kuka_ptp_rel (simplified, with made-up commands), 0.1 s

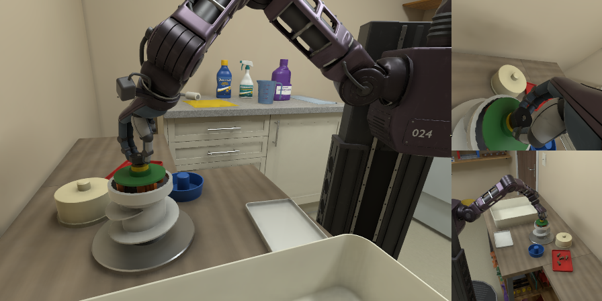R joints -17 133 -29 93 99 -64 119, 314 -588 980, -1 0 -100, -45 -89 1, 25, tips 11 19 104, 20 57 105, 5 57 105, -9 35 48, -18 34 43. Torso joints 608. Base. Camera 680 -365 1139, -93 -16 -34, -18 98 4

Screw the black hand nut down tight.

PTP_REL {A1 -5.49, A2 1.46, A3 0.42, A4 -5.99, A5 8.67, A6 -3.61, A7 3.78}
GRIP(10.7)
